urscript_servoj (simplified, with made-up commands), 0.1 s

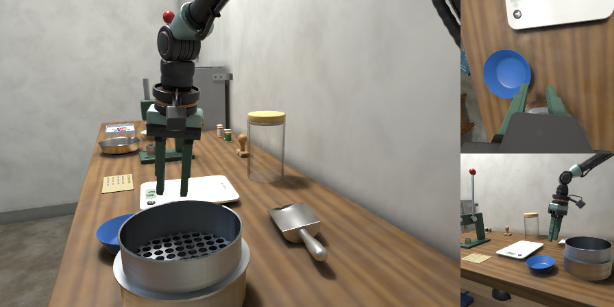R joints -21 25 94 49 36, 460 176 967, 19 7 -98, -25 -96 -12, 28. Camera -53 242 1166, 91 -30 -27, -32 -95 -2
servoj([-0.3650, 0.4302, 1.6456, 0.8615, 0.6270])
rq_move(167)

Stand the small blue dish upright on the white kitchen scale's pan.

servoj([-0.3916, 0.4886, 1.6326, 0.7908, 0.6979])
